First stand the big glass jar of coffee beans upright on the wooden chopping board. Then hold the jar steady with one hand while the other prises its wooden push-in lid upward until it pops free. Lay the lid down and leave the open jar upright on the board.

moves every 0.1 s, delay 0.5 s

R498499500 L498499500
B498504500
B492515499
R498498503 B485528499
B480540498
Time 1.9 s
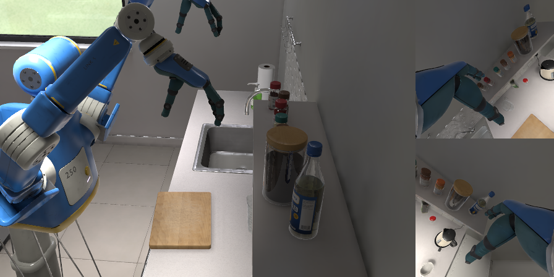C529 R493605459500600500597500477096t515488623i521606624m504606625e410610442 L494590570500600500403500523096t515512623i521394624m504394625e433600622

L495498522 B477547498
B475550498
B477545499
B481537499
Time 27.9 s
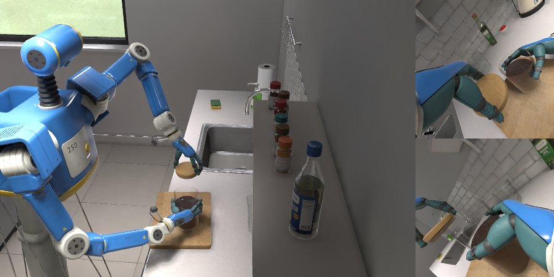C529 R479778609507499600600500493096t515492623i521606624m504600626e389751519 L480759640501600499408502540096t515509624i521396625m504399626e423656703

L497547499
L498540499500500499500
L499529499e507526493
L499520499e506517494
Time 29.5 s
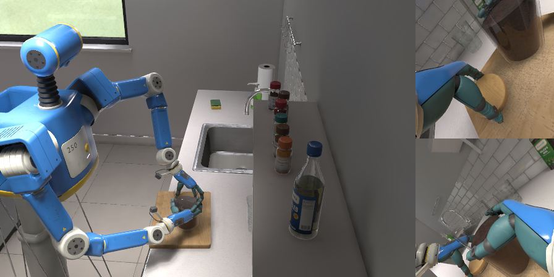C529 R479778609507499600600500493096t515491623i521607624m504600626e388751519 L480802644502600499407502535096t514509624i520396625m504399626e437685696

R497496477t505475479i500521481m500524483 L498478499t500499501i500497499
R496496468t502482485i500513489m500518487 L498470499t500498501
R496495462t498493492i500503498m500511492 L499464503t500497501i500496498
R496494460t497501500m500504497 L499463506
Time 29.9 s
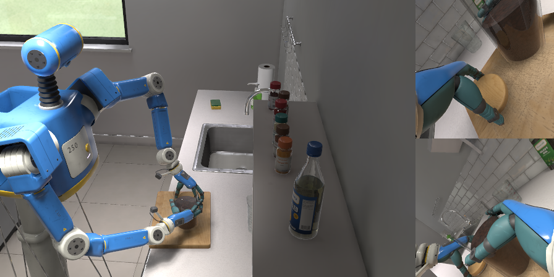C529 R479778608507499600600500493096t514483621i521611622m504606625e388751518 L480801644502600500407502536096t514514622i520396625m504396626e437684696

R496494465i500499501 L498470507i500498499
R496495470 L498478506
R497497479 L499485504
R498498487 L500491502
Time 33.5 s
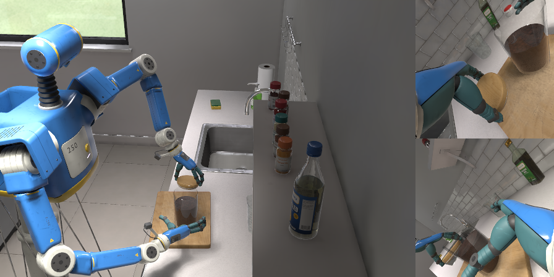C529 R477775582507499600600500493096t515464606i521630607m504630608e384748497 L480780648501600500407501536096t514509623i520393624m504396626e429667701

L499521497t500492501i500503501m500500501e511517495
L498530497t500488501i500506502m500502500
L498532496t499489502i500507503m500503501
L498530496m500505501
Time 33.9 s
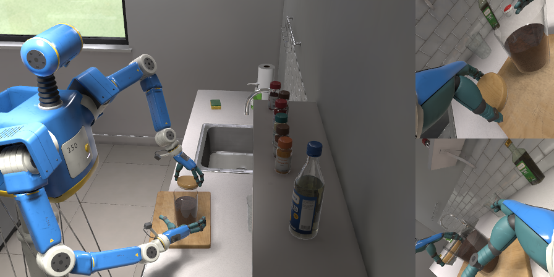C529 R477775582507499600600500493096t515464606i521630607m504630608e384748497 L480781648502600500407502536096t515509624i521394624m504397625e430667701

L499523497
L498515498i500506502m500503500
L499508498
L499505499
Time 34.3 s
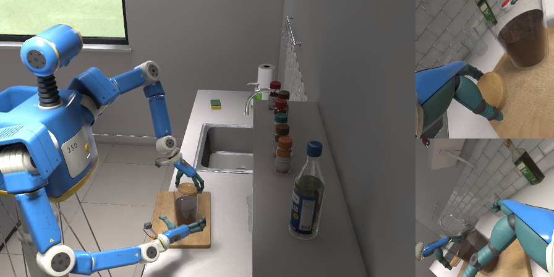C529 R477775582507499600600500493096t515464606i521630607m504630608e384748497 L480792646501600500407501536096t515506624i521393624m504396625e435676698

hold
hold
hold
hold
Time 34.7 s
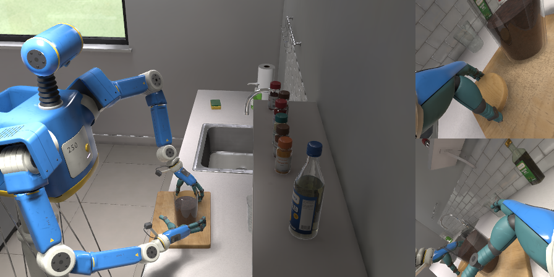C529 R477775582507499600600500493096t515464606i521630607m504630608e384748497 L480800646501600500407501536096t514508624i521395625m504397626e436683697

Lt501489502i499504501
Lt501494502i499499500m500501500
Lt503506498i499489494m500493496
Lt503518491i500482489m500481490
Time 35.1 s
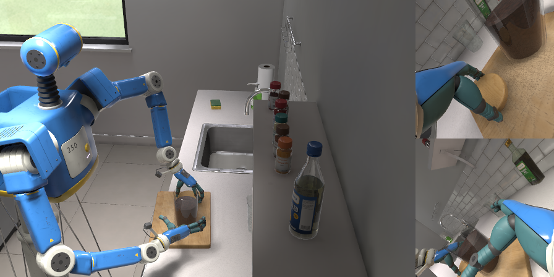C529 R477775582507499600600500493096t515464606i521630607m504630608e384748497 L480801646502600500407502536096t514508624i521395625m504397625e436684696

Lt501524486i500477484m500479488
Lt500521486i501485487m500481487
Lt498512490
Li500497496m500494495
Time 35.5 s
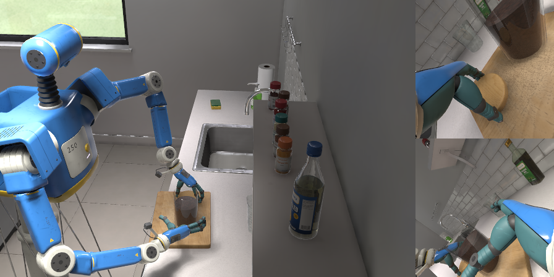C529 R477775582507499600600500493096t515464606i521630607m504630608e384748497 L480801646502600500407502536096t515509624i521393624m504396624e436684697

Lt499502497i500499498
L498498499i500499499
L498494500
L499488501
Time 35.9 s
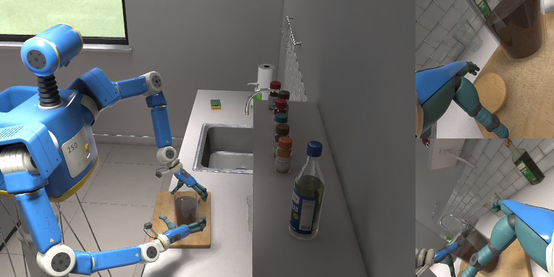C529 R477775582507499600600500493096t515464606i521630607m504630608e384748497 L480801646501600500407501536096t516534609i521372608m504372610e436684697

L499478502
L499470503
L498465504e493471507
L498464504e490470506
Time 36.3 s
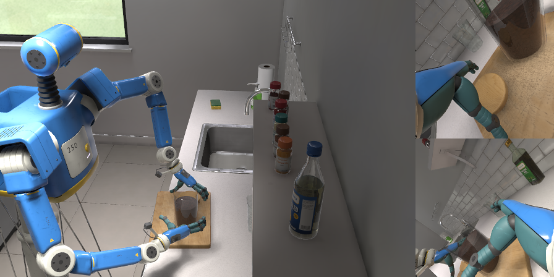C529 R477775582507499600600500493096t515464606i521630607m504630608e384748497 L480800646501600500407501536096t515536606i521370607m504370608e436684697

L499470503e490477505
L499479501e493484503
L499487501
L499492500
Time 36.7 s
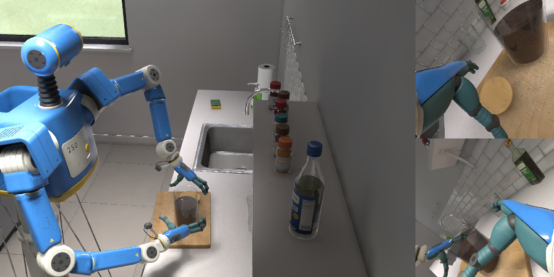C529 R477775582507499600600500493096t515464606i521630607m504630608e384748497 L480790647502600500407502536096t515536606i521370607m504370608e433674699

hold
hold
L499498500
hold
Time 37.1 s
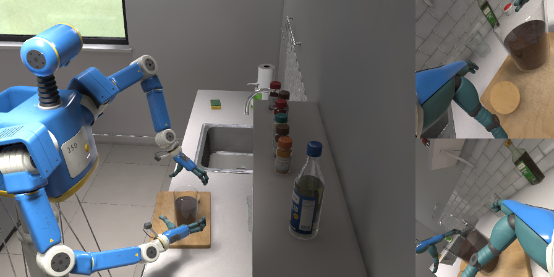C529 R477775582507499600600500493096t515464606i521630607m504630608e384748497 L480781649502600500407502536096t515536606i521370607m504370608e430667701

hold
hold
L499499499
hold
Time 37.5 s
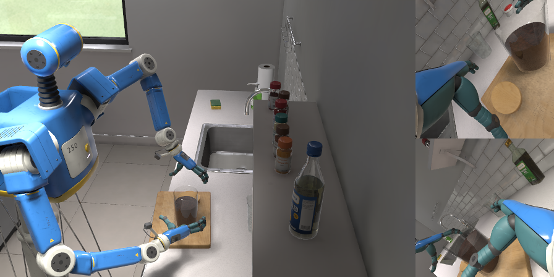C529 R477775582507499600600500493096t515464606i521630607m504630608e384748497 L480780649501600500407501536096t515536606i521370607m504370608e430666701

hold
hold
hold
hold
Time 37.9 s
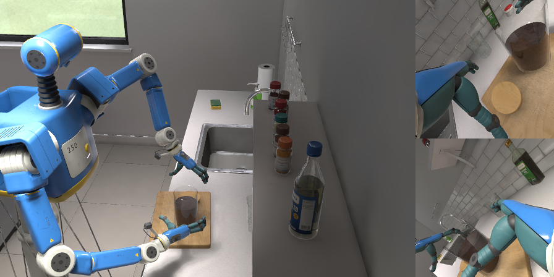C529 R477775582507499600600500493096t515464606i521630607m504630608e384748497 L480780649501600500407501536096t515536606i521370607m504370608e430666701

hold
hold
hold
hold
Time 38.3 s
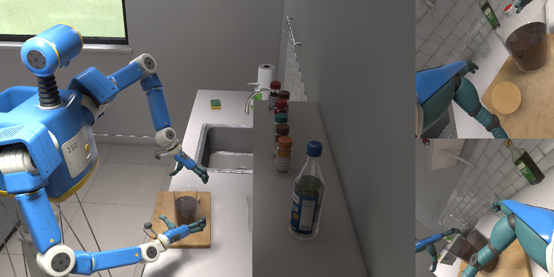C529 R477775582507499600600500493096t515464606i521630607m504630608e384748497 L480780649501600500407501536096t515536606i521370607m504370608e430666701

hold
hold
hold
hold
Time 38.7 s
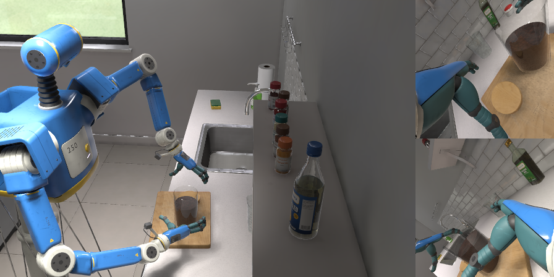C529 R477775582507499600600500493096t515464606i521630607m504630608e384748497 L480780649501600500407501536096t515536606i521370607m504370608e430666701

hold
hold
hold
hold
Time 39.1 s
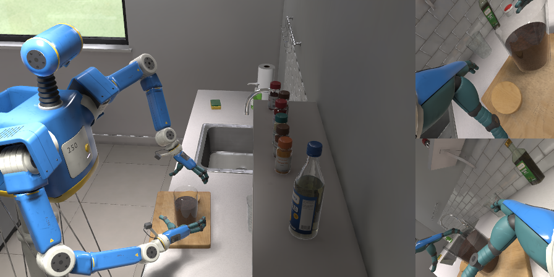C529 R477775582507499600600500493096t515464606i521630607m504630608e384748497 L480780649501600500407501536096t515536606i521370607m504370608e430666701

hold
hold
hold
hold
